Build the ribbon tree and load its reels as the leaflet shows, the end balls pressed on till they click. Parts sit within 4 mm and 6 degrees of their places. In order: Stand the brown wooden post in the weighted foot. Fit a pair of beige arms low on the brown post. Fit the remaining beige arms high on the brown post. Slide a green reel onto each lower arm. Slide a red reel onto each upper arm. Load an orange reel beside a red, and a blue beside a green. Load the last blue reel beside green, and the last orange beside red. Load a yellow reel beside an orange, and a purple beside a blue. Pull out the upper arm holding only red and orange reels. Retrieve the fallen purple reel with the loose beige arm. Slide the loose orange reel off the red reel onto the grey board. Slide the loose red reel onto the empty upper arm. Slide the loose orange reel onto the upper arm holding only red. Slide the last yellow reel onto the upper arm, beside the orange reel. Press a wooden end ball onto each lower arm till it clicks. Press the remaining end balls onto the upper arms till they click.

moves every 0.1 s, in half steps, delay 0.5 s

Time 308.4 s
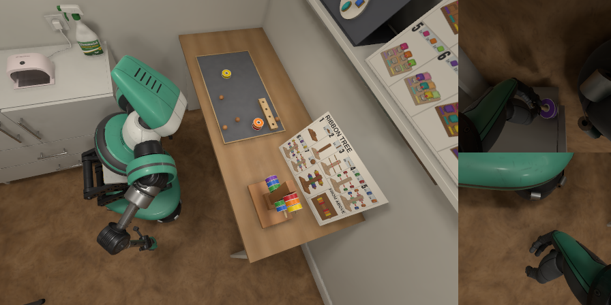C564 R419886259449575458556566550030t515524625i524569626m506569625r490540566l479539559e419751263 L395910460423538448494416446000t517459623i524446625m505445625r490457556l478458551e421787461

L503476503491500511500
L504476502492500510500
L505476504492500510500
L507476505492500510500
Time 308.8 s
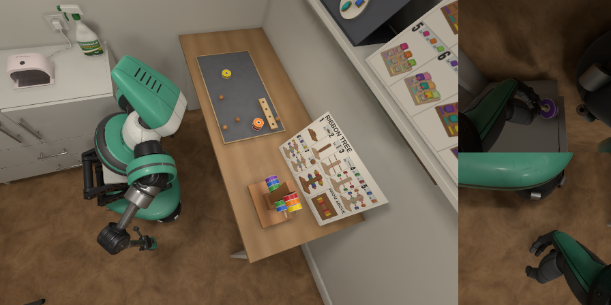C564 R419886259449575458556566550030t515524625i524569626m506569625r490540566l479539559e419751263 L396904461421528446502412452000t517459623i524446625m505445625r490457556l478458551e422786463

L507478505494500508500
L505480504494500508500
L502488501
hold
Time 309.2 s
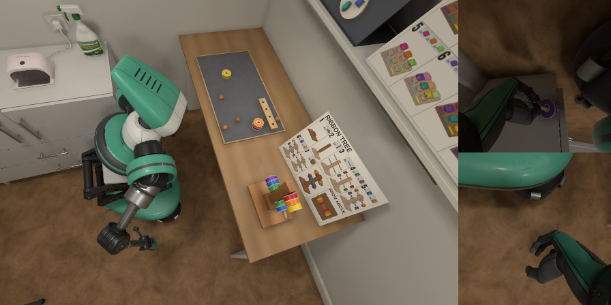C564 R419886259449575458556566550030t515524625i524569626m506569625r490540566l479539559e419751263 L396899461419520444508410457000t517459623i524446625m505445625r490457556l478458551e423785465

L500498500
hold
hold
L500500500
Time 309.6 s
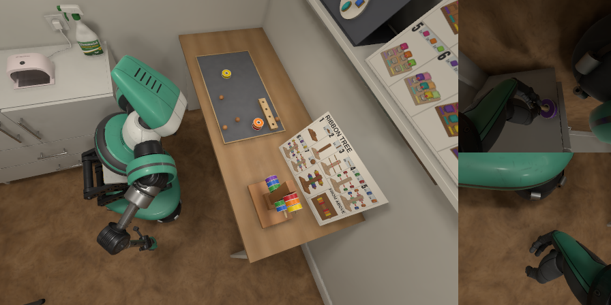C564 R419886259449575458556566550030t515524625i524569626m506569625r490540566l479539559e419751263 L397894462418511444514409462000t517459623i524446625m505445625r490457556l478458551e424784466

hold
hold
L513488499496496500500
L526474500489492500500
